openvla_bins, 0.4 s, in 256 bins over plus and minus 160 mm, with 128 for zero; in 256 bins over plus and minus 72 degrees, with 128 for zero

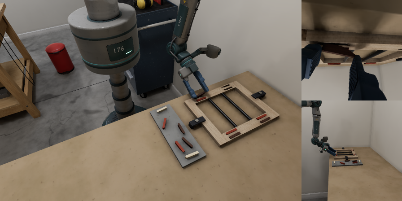R 260 -49 812, 54 84 -5, 84 -54 6, 51. Base. Camera 628, -5 -68 -73

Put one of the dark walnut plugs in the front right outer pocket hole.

125 130 129 128 127 129 120 128 128 128
